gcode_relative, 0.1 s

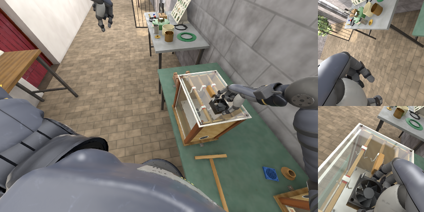R 441 -127 1049, -14 23 -96, 85 52 0, 35, tips 15 12 124, 15 80 125, 6 45 62, -10 43 56, -22 42 51. L 549 440 1223, 0 32 -95, -100 0 0, 16, tips 15 -25 124, 16 -68 126, 6 -43 74, -10 -40 66, -21 -39 59. Base. Head 21 56. Camera 116 25 1418, 52 20 -83, 36 -93 0

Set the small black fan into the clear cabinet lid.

T1 G91 G1 X0.0 Y0.0 Z0.0 A0.0 B0.0 C0.0 S34.8
T1 M100 (thumb) 0.1 -3.1 0.0
T1 M100 (index) 0.0 3.1 0.0
